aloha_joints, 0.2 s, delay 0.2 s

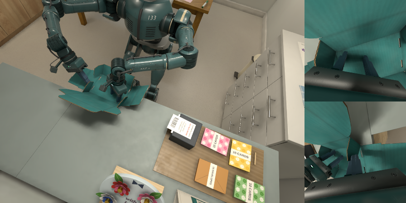R joints 99 42 -91 88 113 -67 47, 537 -111 62, 13 52 -84, -2 -85 -53, 0. L joints 105 19 -104 83 100 -74 31, 534 39 16, 16 -10 -98, -52 -86 0, 48. Torso joints 258. Base. Camera 873 302 741, -47 -9 -88, -37 93 10
[1.841, 0.331, -1.813, 1.441, 1.749, -1.295, 0.538, 0.44, 1.722, 0.734, -1.590, 1.539, 1.974, -1.165, 0.816, 0.00, 0.258, 0.000, 0.000, 0.000]

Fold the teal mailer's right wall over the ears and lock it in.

[1.817, 0.326, -1.827, 1.438, 1.738, -1.275, 0.539, 0.44, 1.654, 0.860, -1.546, 1.515, 2.088, -1.193, 0.636, 0.01, 0.259, 0.000, 0.000, 0.000]
